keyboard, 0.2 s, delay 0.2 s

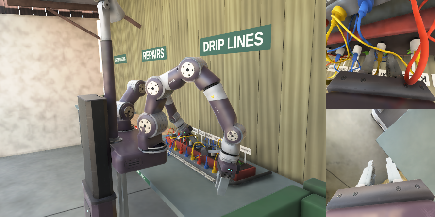R 196 455 842, -20 97 11, 6 -10 99, 32. L 205 520 1619, 62 78 -6, 6 3 100, 32. Base. Camera 636, -1 17 99, 100 4 0

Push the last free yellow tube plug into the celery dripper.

L> a22 r35 w9
